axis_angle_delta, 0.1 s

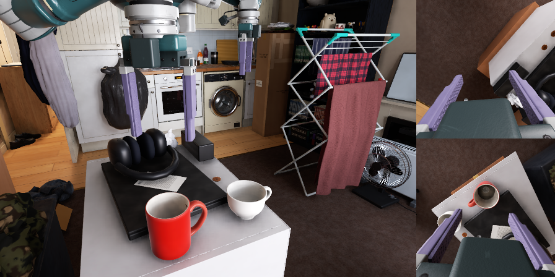R 228 -367 1086, 0 0 -100, -99 -12 0, 80. L 241 145 1128, 0 0 -100, 0 -100 0, 80. Camera 425 -673 1214, -34 86 -37, 93 36 -1

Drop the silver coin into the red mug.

done
